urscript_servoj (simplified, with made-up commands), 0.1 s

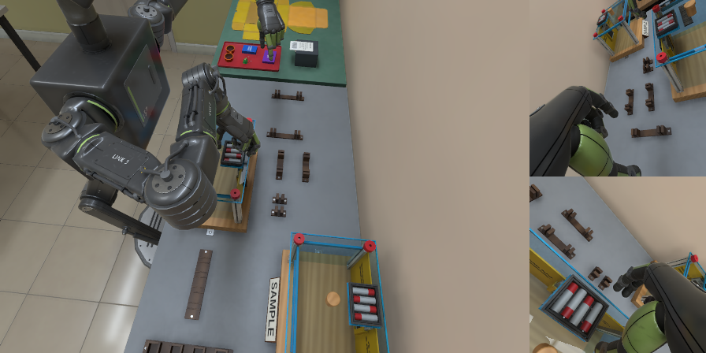R joints 105 30 -92 132 80 -95 94, 340 -73 271, -20 -14 -97, 97 7 -21, 70, tips 15 4 124, 24 89 125, 6 89 125, -10 40 66, -21 39 59. L joints 72 86 -58 107 122 -73 -44, 392 335 312, 4 -8 -100, -42 90 -9, 47, tips 16 -4 124, 15 -89 126, 6 -43 74, -10 -40 66, -22 -39 59. Torso joints 450. Base. Camera 457 -569 892, -3 55 -83, 100 10 3
right: servoj([1.8345, 0.5288, -1.5979, 2.3097, 1.3896, -1.6513, 1.6392])
right: rq_move(69)
right: set_thumb([0.015, 0.004, 0.124])
right: set_index([0.024, 0.089, 0.125])
right: set_middle([0.006, 0.089, 0.125])
right: set_ring([-0.010, 0.040, 0.066])
right: set_little([-0.021, 0.039, 0.059])
left: servoj([1.2616, 1.5007, -1.0115, 1.8762, 2.1289, -1.2744, -0.7745])
left: rq_move(129)
left: set_thumb([0.016, -0.004, 0.124])
left: set_index([0.015, -0.089, 0.126])
left: set_middle([0.006, -0.043, 0.074])
left: set_ring([-0.010, -0.040, 0.066])
left: set_little([-0.022, -0.039, 0.059])
set_torso([0.450])
set_base([0.000, 0.000, 0.0000])

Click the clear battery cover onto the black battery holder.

right: servoj([1.7954, 0.4554, -1.6369, 2.2819, 1.3613, -1.6704, 1.7409])
right: set_index([0.024, 0.090, 0.125])
right: set_middle([0.006, 0.090, 0.125])
left: servoj([1.2628, 1.4999, -1.0108, 1.8795, 2.1274, -1.2737, -0.7701])
left: rq_move(130)
left: set_thumb([0.015, -0.004, 0.124])
set_base([0.000, 0.000, 0.0002])
